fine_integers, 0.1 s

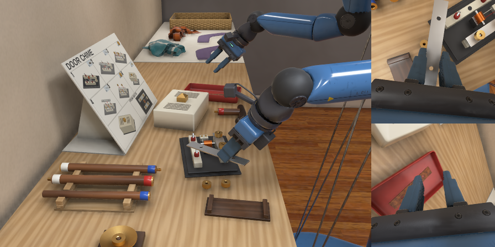R 445 -433 140, 67 -13 -73, 63 -42 65, 35. L 452 170 105, 46 -35 -81, -61 -79 0, 25. Base. Camera 545 879 509, 1 -91 -42, -100 0 -1
44549,-43318,13989,21774,13007,7430,3543,45191,16971,10492,26702,-9033,8567,2518,0,0,0

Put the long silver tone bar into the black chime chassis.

45184,-42065,14763,17651,17073,5498,3543,47136,13254,10426,24883,-11843,8110,0,-6,14,1
